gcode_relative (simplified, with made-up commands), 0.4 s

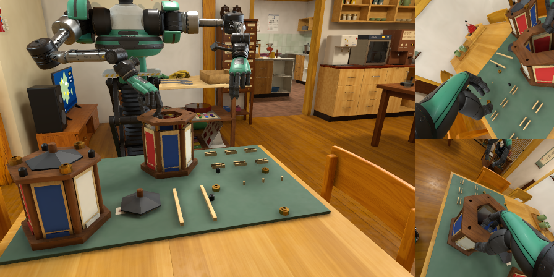R 471 63 221, -3 -2 -100, 45 89 -3, 36, tips 18 23 127, 25 74 126, 1 73 125, -10 41 66, -22 39 60. L 502 382 279, 1 0 -100, -94 35 -1, 26, tips 15 -26 124, 24 -67 125, 6 -68 125, -10 -40 66, -21 -39 60. Base. Camera 1469 52 468, -92 21 -34, 23 97 0

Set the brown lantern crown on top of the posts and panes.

T1 G91 G1 X0.6 Y-0.1 Z-10.2 A0.0 B0.0 C0.0 S20.7
T2 G91 G1 X0.0 Y0.0 Z0.0 A0.0 B0.0 C0.0 S26.5
